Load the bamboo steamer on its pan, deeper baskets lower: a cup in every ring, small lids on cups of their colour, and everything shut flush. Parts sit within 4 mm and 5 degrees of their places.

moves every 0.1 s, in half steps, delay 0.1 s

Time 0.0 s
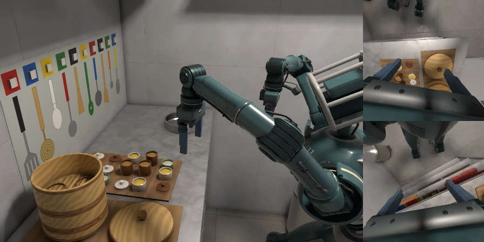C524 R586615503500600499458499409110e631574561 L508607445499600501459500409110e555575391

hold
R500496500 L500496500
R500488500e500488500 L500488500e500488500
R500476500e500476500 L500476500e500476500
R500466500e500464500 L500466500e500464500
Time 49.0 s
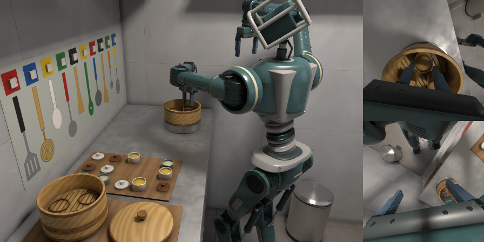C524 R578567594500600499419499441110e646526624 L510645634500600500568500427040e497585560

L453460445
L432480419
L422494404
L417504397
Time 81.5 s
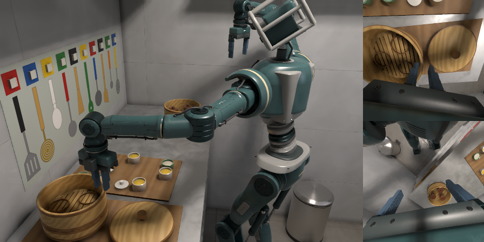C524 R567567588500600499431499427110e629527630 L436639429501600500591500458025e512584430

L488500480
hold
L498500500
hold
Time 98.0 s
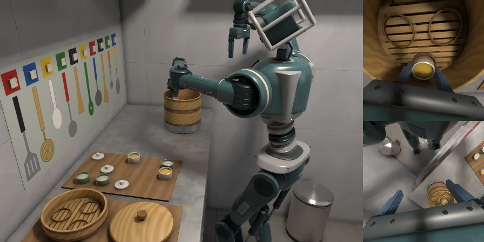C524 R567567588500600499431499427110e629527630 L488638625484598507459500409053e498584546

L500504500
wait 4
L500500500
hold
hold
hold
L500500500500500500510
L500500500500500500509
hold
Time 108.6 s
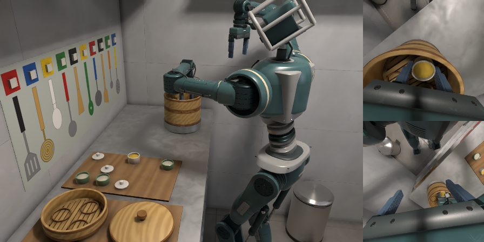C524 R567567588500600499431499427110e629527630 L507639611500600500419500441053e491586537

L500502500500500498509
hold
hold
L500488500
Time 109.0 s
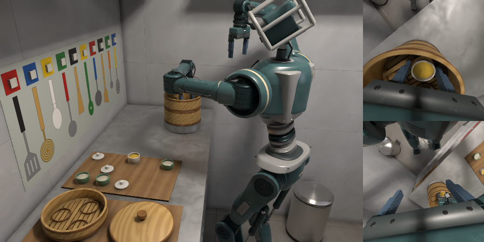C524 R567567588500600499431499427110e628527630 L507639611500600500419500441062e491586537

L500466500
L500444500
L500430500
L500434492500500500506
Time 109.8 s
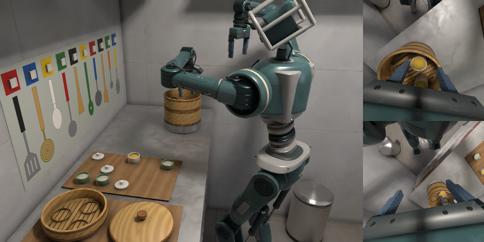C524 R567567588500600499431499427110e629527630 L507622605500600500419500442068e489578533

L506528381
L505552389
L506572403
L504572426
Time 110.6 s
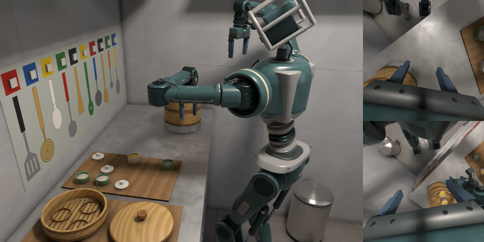C524 R567567588500600499431499427110e629527630 L508639571500600500419500442068e479586502

hold
hold
B500500495
B500501481
B500501462
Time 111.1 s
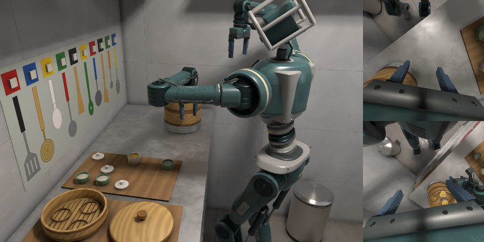C524 R568567589500600499431499428110e629526630 L509639571500600500418500442068e479586502

B500501449
B500501446
B500501455
B500501473
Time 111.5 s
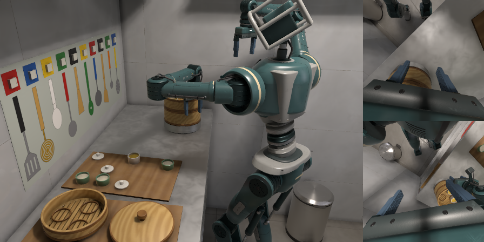C524 R576567593500600499421499438110e642526625 L516639584500600500411500454068e476586518

hold
hold
hold
hold
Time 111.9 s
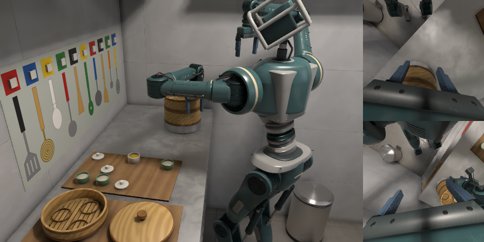C524 R578567593500600499419499441110e646527623 L517639587500600500410500457068e476586524

hold
L489502489500492500500
L475506480500484500500
L461510466500476500500
L448514456500468500500
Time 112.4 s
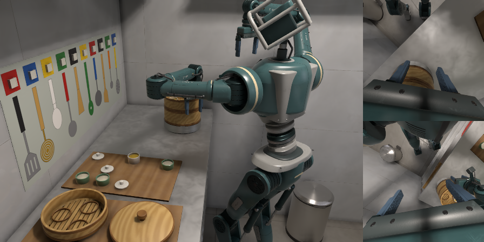C524 R578567594500600499419499441110e646527623 L515640585500600500412500452068e475586521

L431520439500456500500
L415524426500446500500
L406524418500440500500
L404524417498440501500
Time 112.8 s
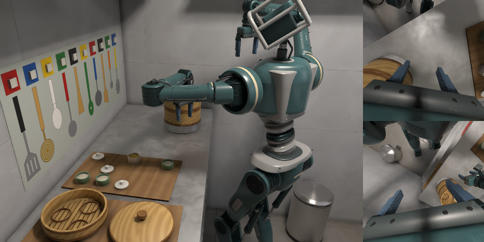C524 R578567594500600499419499441110e646527623 L501644573500600500431500428068e473588503

L404524417498438501500
L404526417498438501500
L403524415501438502500
L403524415501440502500
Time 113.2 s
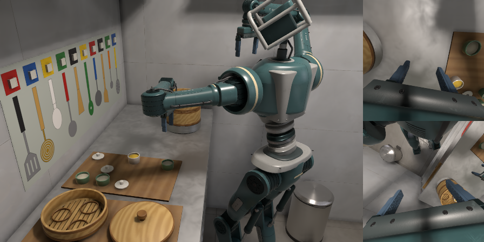C524 R578567594500600499419499441110e646527623 L481649555501600500469500405068e476588481

L404524417498440501500
L404526419498440501500
L408524422500444500500
L416520427501452502500
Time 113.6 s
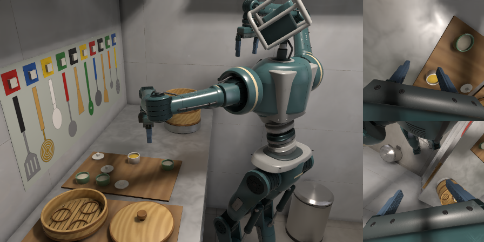C524 R578567594500600499419499441110e646527623 L460654538500600500512500401068e481587467

L438516445499472503500
L458512465498488501500
L478506483
hold
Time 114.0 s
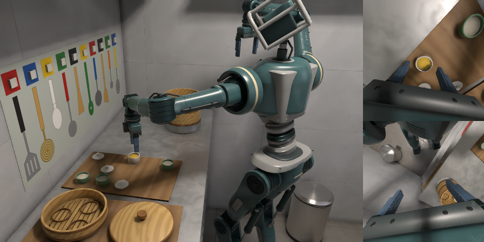C524 R578567593500600499419499441110e646527623 L447658526500600500535500406068e484586463

hold
hold
L500500500
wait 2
L502526499
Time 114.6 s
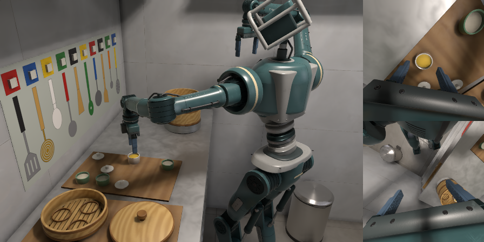C524 R578567594500600499419499441110e646526623 L445658525500600500535500406068e484586463

L502554499
L502566499
L502556499503500501478
L500534500
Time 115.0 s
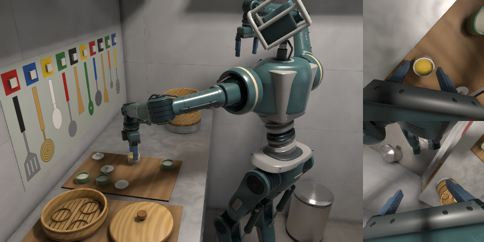C524 R578567594500600499419499441110e646526623 L446668525500600500535500406068e483587465

L500514500500500500500
hold
hold
hold
hold
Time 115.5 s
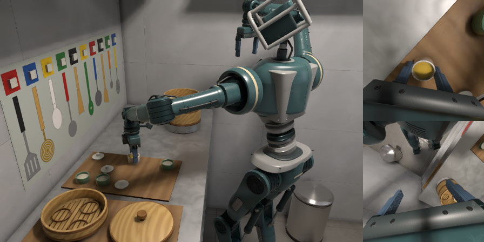C524 R578567593500600499419499441110e646526623 L446671525500600500535500406053e482588465

hold
L503482503
L505462509
L514438525
L526422544500496500500
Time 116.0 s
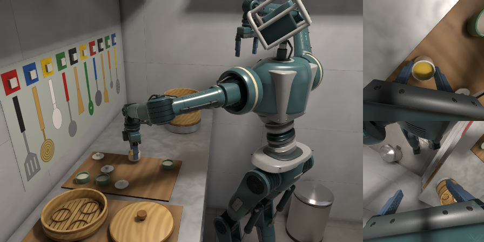C524 R578567594500600499419499441110e646527623 L447666526500600500535500406053e483588465

L535412564500492500500
Re500500500 L543408578500490500500e481490535
L549410588500490500500
L553414591500488500500
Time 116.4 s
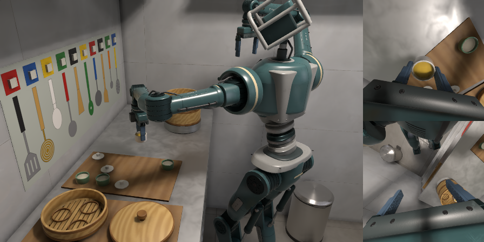C524 R578567593500600499419499441110e646527623 L455648540500600500540500409053e481586468

L556426594500488500500
L557430598500488500500
L559436602500488500500
L560442605500488500500e483478601
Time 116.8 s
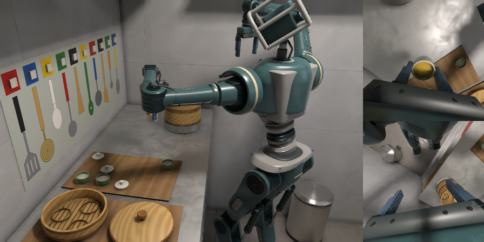C524 R578567593500600499419499441110e646526623 L466632560499600500548500412053e475584483

L562450609500488500500
L564456610500488500500
L567464611502488499500
L565470612502488499500
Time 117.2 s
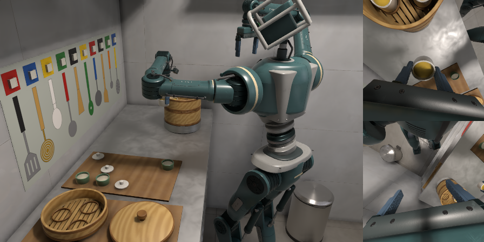C524 R578567594500600499419499441110e646526623 L478623580500600499555500416053e473580506

L566478614502488499500
L568486615500488500500
L569494617501488502500
L566500616501488502500
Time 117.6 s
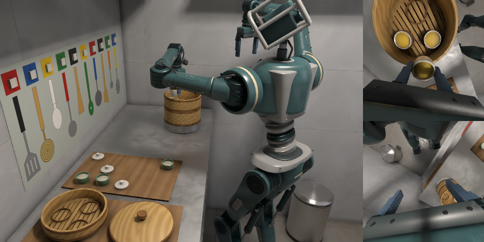C524 R578567594500600499419499441110e646526623 L494617607500600499563499422053e478577531

L564506610503490501500
L559510604502492499500
L546510581
L530508555
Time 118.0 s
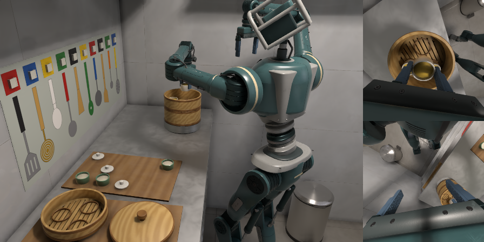C524 R578567594500600499419499441110e646526623 L507619629501600499568499427053e493576554

L513504527503500501500
hold
hold
hold
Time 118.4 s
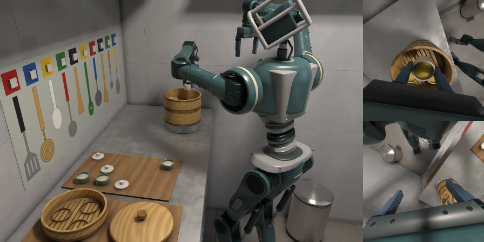C524 R578567594500600499419499441110e646526623 L510619634500600500568500427053e499576560

hold
L497524499
L497548499
L497568499
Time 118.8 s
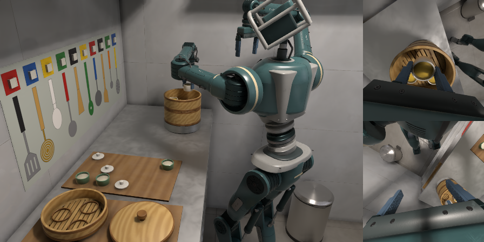C524 R578567594500600499419499441110e646526623 L510621634500600500568500427053e499577560

L499572498
L499560498
L500540500
L500526500
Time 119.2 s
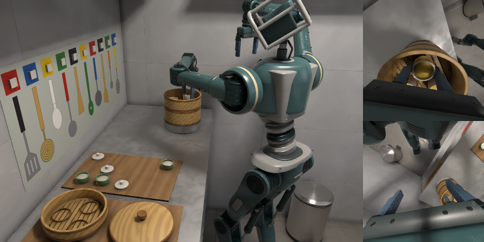C524 R578567594500600499419499441110e646526623 L509636634500600500568500427053e497584559

L500520500
L500512500
hold
hold
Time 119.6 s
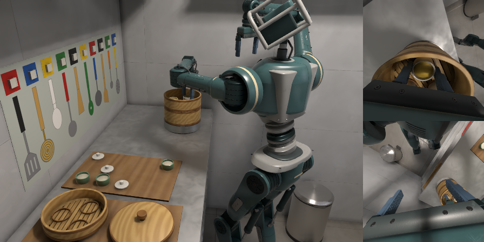C524 R578567593500600499419499441110e646526623 L509639634500600500568500427053e497586559

hold
L500504500
hold
hold
L500500500
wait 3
L500500500500500500510
L500500500500500500509
hold
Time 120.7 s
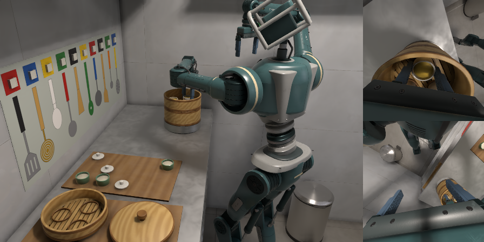C524 R578567594500600499419499441110e646526623 L509639634500600500568500427058e497586559

hold
L500492500
L500470500
L500446500500500500468
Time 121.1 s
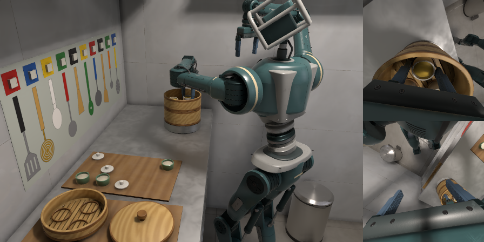C524 R578567594500600499419499441110e646526623 L509638634500600500568500427062e497586559

L499424498
L493422481
L476436449
L461462416
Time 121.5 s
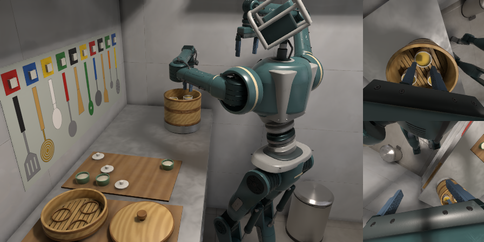C524 R578567594500600499419499441110e646526623 L509623631500600500568500427031e497579558

L449484391
L444498378
L445510373
L445518373
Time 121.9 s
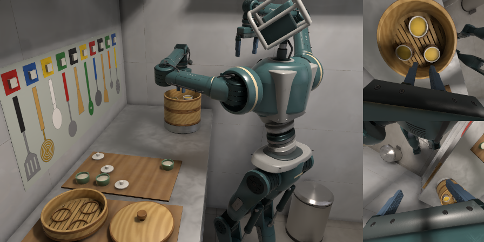C524 R578567594500600499419499441110e646526623 L498620609500600501568501427030e482578539

L445522373
L445524375
L445528375
L445532375
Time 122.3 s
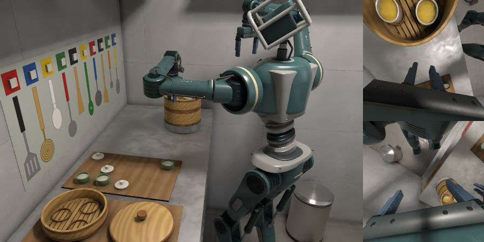C524 R578567594500600499419499441110e646526623 L486624583500600501568501427030e473581513

L445532375
L446534377
L445534380
L445536380
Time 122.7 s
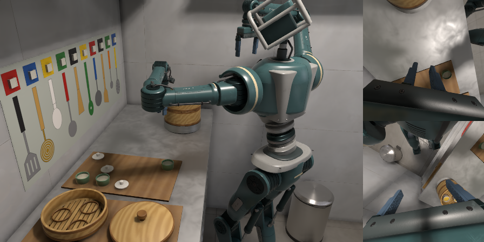C524 R578567594500600499419499441110e646526623 L476630560500600501568501427030e475584485

L447538379
L447538379
L447538381
L446540382
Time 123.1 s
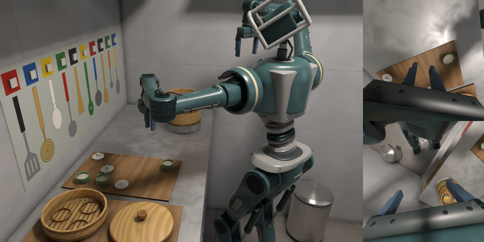C524 R578567593500600499419499441110e646526623 L465638535500600501568501427030e484584462

L447542381e551492437
L447542381e546496448
L446542384e542496458
L446542384e532494471
